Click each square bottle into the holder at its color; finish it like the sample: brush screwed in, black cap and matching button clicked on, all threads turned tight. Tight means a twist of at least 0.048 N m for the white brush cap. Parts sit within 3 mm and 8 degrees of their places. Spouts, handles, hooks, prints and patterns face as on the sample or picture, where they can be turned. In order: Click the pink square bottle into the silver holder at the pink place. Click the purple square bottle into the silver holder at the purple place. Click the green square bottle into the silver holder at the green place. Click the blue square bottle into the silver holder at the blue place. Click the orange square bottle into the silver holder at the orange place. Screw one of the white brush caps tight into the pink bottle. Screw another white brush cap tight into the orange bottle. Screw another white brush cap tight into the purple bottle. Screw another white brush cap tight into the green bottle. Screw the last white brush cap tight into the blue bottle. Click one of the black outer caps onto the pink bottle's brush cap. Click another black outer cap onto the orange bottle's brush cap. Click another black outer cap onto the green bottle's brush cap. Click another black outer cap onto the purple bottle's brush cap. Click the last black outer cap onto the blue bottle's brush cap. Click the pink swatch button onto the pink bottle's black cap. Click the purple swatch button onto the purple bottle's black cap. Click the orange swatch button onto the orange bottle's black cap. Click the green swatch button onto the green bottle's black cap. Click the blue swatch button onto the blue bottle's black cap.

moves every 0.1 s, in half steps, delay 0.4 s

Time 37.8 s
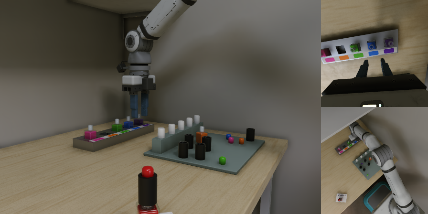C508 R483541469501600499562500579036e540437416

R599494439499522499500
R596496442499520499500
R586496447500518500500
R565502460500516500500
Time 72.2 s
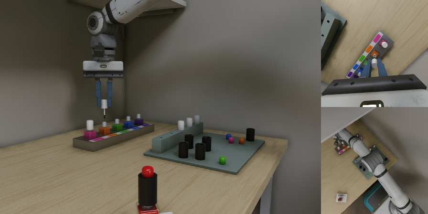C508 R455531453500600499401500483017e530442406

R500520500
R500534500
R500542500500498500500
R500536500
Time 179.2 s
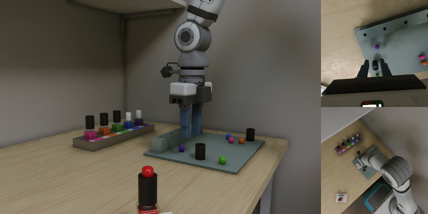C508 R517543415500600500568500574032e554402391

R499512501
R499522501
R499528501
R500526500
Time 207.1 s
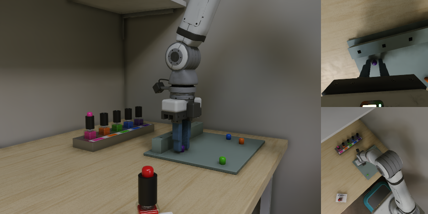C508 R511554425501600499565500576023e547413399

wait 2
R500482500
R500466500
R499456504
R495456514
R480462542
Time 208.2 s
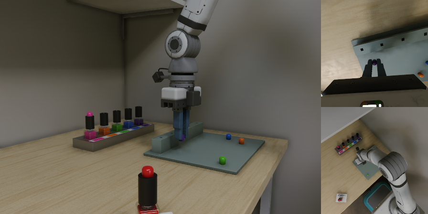C508 R510545426501600499565500576013e551408397

R450480596
R450480596
R452480598
R450480596501500499500
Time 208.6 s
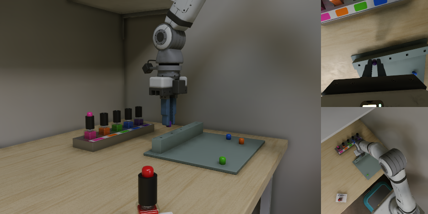C508 R501540443501600499565500576013e550413403

R450482596
R452482592
R456482585
R468488560
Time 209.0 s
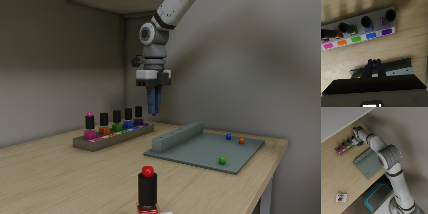C508 R492536461501600499565500576013e547424412

R481494534
R492496514
hold
hold
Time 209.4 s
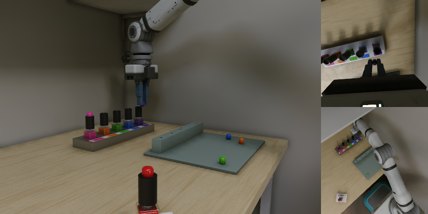C508 R482533482502600499565500576013e542443422

hold
hold
R497508503
R496516504
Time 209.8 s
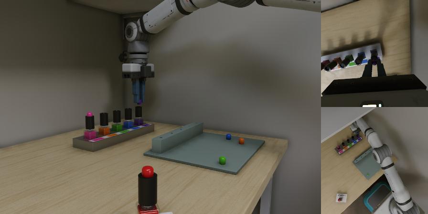C508 R478532488502600499565499576013e541451424

R499524501499500501500
R501526499
R501524499
R501530499
hold
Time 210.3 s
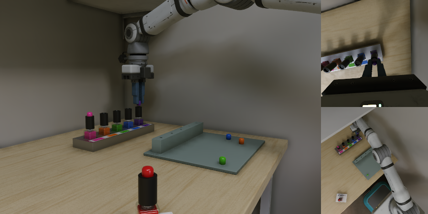C508 R478533489502600499565499576013e540453424

R501530499
hold
hold
R501520499
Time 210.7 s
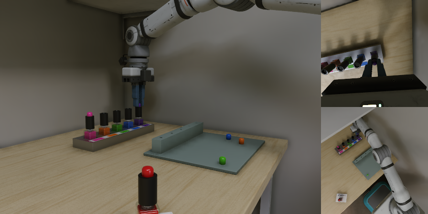C508 R478535489500600499565500576013e540453425

R500512500
R500504500
R499496501
hold
R500494500
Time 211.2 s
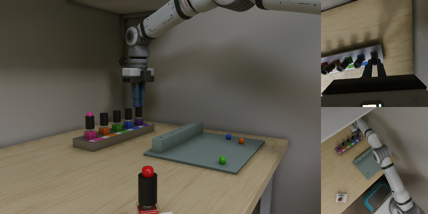C508 R478535489500600499565500576013e540453425

hold
hold
R500498500
hold
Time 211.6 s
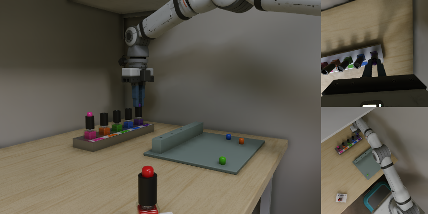C508 R478535489501600499565500576013e540454425

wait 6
R500500500500500500510
hold
hold
hold
R501500499
R501490499
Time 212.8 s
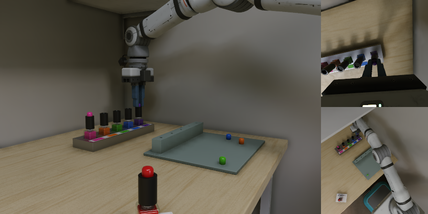C508 R478535489501600499565500576013e540454425

R500476500
R513474493500502500500
R535482481500504500500
R560496469501506501500
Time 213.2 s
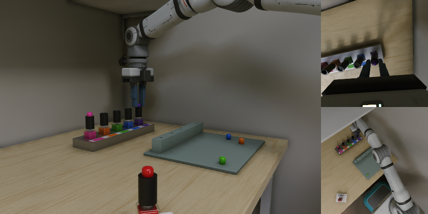C508 R478535489501600499565500576023e540454425

R581510455501508501500
R590520448500510500500
R593522445499512499500
R593524445499512499500
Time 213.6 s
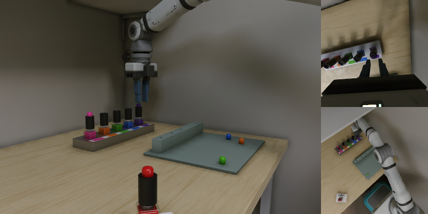C508 R482531486501600499567500575023e542445423

R593524448499510499500
R593524448500510500500
R592524446500512500500
R592524446499512499500
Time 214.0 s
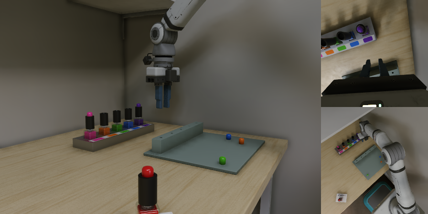C508 R499535477500600500572500570023e551425418

R593524448499510499500
R593524448501510499500
R592524446501510499500
R590524448499510499500
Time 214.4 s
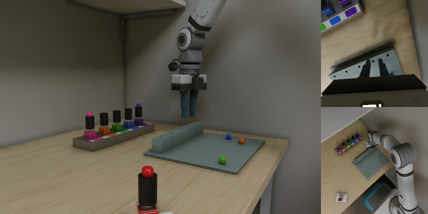C508 R521540464500600500578500563023e560414415

R588522451499510499500
R571518460500510500500
R549512472500506500500
R528508485
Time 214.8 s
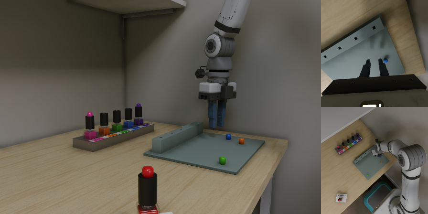C508 R541545452500600500582500557023e568407413

R511504494499502499500
hold
hold
hold
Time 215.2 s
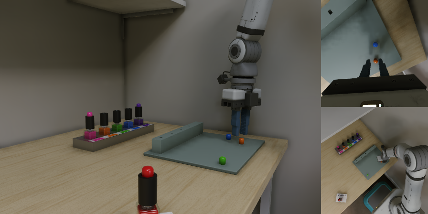C508 R555549444500600500585500552023e573404413

R500506500
R499514501
R499520501
R499518501
R500510500
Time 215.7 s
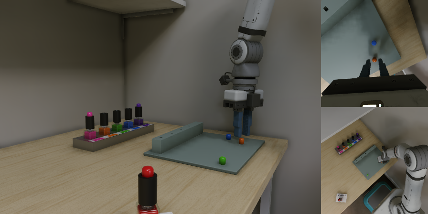C508 R555549444500600499586500551023e574404413

hold
hold
R500500500500498500477
hold
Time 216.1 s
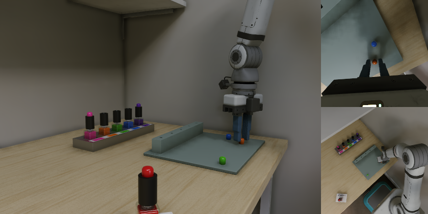C508 R555553444500600499586500551023e572407415

hold
hold
hold
hold
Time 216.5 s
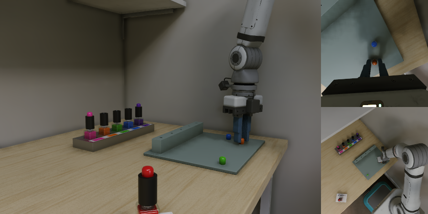C508 R555553444500600499586500552021e572407416

R493488502
R479476502
R445470503
R414470507
R394472510
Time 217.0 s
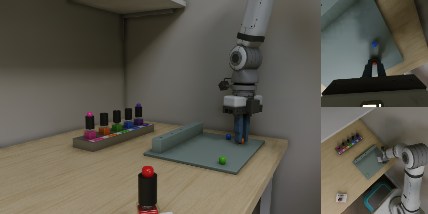C508 R555553444501600499585500552013e572407416

R390474509
R387476509
R386478507
R387478509
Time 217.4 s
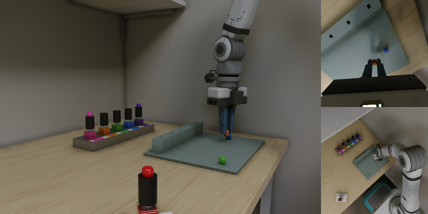C508 R541547446501600500585499552013e568406411

R387478509
R387478509
R387478509
R387478509
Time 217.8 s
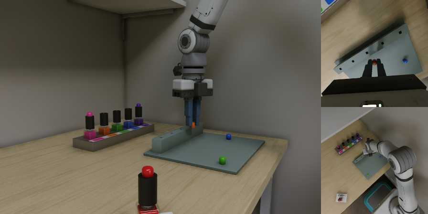C508 R517542448501600499585499552013e558409407

R387478509
R387478509
R389478510
R394478510500500500500
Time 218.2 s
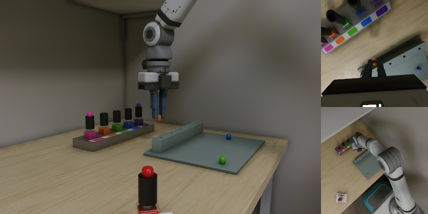C508 R492537450501600499585499552013e548416405

R404480508
R429488505
R460498504
R483500503
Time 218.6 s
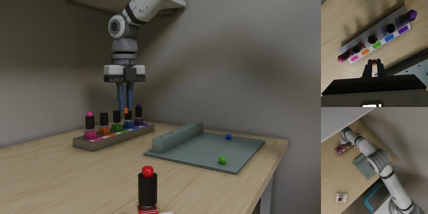C508 R468533452501600499585499552013e537429405

hold
hold
hold
R500508500
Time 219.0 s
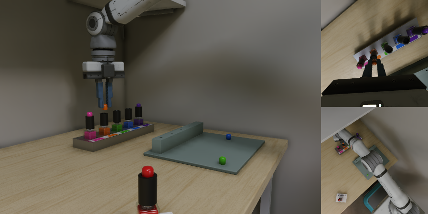C508 R456531453502600499585499552013e530442406

R499518501
R499526501
R501526501
R503524500
R504528498
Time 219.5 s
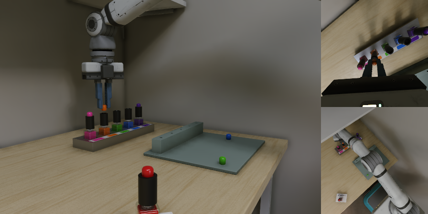C508 R455532453501600499585499552013e529443406

R504530498
hold
hold
R501520499
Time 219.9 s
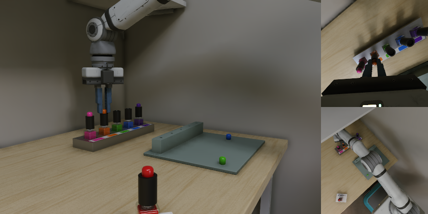C508 R455535453500600500585500552013e529445406

R501512499
R501502499499500499500
R500496500
R500494500
hold
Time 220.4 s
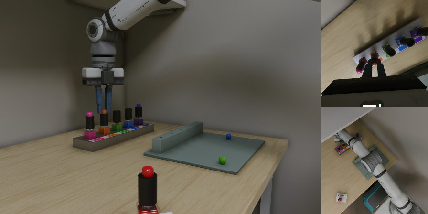C508 R455535453500600500585500552013e529445406

hold
R501498499
hold
hold
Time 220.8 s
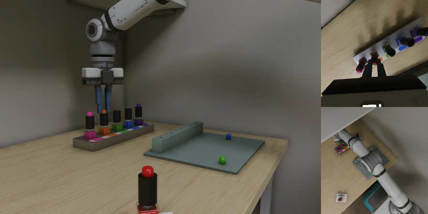C508 R455535453501600499585500552013e529445406

hold
R500498500500500500510
hold
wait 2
R501496499
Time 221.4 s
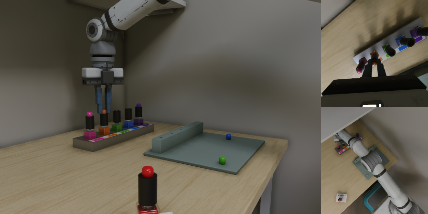C508 R455535453501600499585500552013e529445406

R501480499
R507472496
R525480485
R547496470
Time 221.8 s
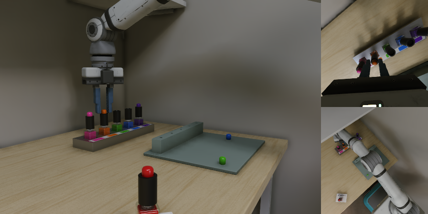C508 R455535453501600499585500552023e529445406

R571508454500498500500
R587518442
R593522439500498500500
R593522439499498499500
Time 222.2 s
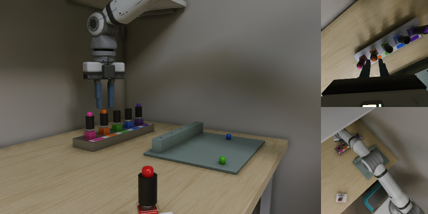C508 R457531452501600499585500552023e530440405

R594524438499496499500
R594524438
R593524439
R595524441499498499500
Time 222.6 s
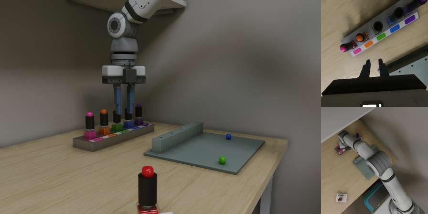C508 R474534441500600500585500553023e539422400

R595524441499496499500
R593524439
R593524439501498499500
R592522441500498500500
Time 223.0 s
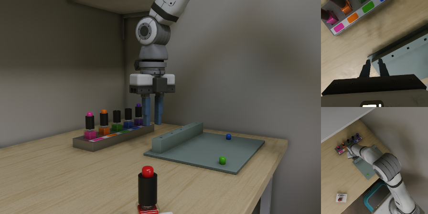C508 R494539428500600500584500555023e546410395

R589522441500498500500
R579520448500498500500
R557514463
R535508478499498499500
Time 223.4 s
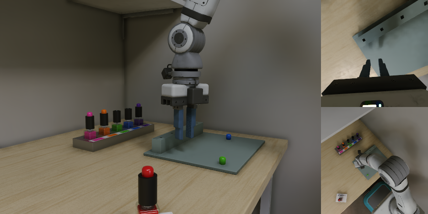C508 R512544416500600499583500556023e552404391

R517504491
hold
R500500500
hold
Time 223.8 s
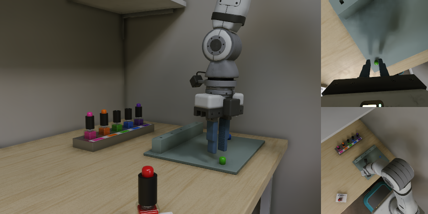C508 R529548404500600500582500558023e555401389

R500504500
R500510500
R497516500
R497520500
R500518500
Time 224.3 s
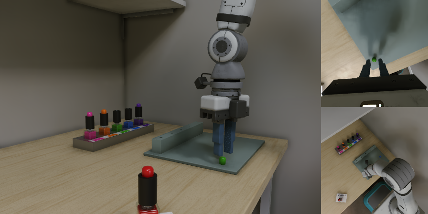C508 R532549402500600499581500558023e555401389

hold
hold
R500498500500500500477
hold
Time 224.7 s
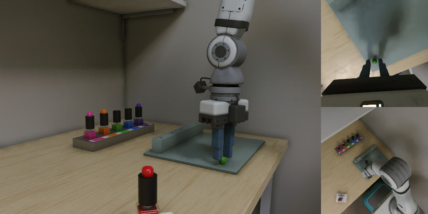C508 R532552402500600499581500558023e552403390

R500500500
hold
hold
hold
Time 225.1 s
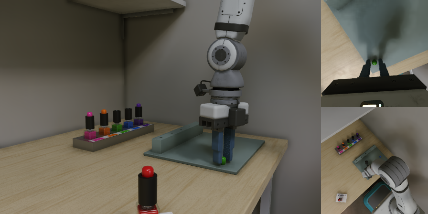C508 R532553402500600499581500558023e552404391

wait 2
R495490506
R485480513
R463474534
R442472553
R427474566
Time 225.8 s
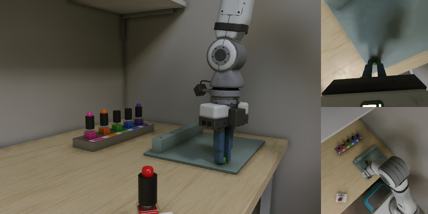C508 R532553403500600499581500558013e552404391

R421474569
R420476570
R420476573
R420476573
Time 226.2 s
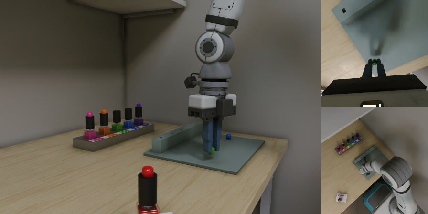C508 R525548409500600499581500558013e554403391

R420476570
R420476570
R421476572
R421476572
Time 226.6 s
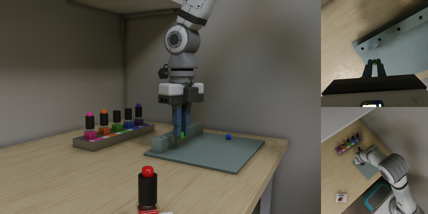C508 R508543425501600499581500558013e551407395

R420476570
R420476570
R420478570
R426478567
